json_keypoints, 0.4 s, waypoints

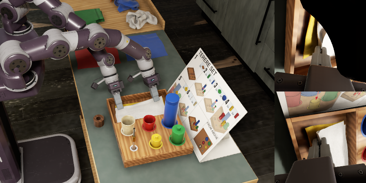R 634 -175 43, 19 -46 -87, 2 -88 47, 7. L 455 -185 41, 15 -57 -81, 2 -82 58, 2. Base. Camera 226 -1248 1158, 21 70 -68, 96 -26 2
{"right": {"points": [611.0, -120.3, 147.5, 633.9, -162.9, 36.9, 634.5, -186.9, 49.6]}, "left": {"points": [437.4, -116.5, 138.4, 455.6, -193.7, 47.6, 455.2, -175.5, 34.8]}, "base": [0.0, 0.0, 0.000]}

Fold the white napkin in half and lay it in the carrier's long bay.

{"right": {"points": [611.1, -116.5, 148.5, 634.0, -153.3, 34.8, 634.8, -188.8, 53.6]}, "left": {"points": [437.3, -112.2, 138.3, 455.5, -195.1, 51.6, 455.0, -165.5, 30.7]}}
